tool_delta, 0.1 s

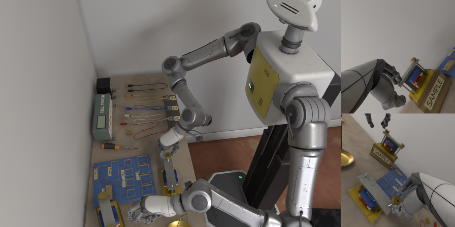R -10 960 686, -3 100 6, -92 -1 -39, 10, tips 16 33 134, 17 72 135, 7 48 68, -11 46 60. L -104 886 366, -51 84 -20, 86 50 -8, 39, tips 14 -23 134, 26 -78 136, 7 -78 135, -11 -43 71. Base. Camera 1109, 0 71 70, 100 0 0

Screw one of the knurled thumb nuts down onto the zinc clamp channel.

R500500500500500500490t501513497i502486496m500499500r500500500 L500500500500500500501t500501500m500500500 B500500500
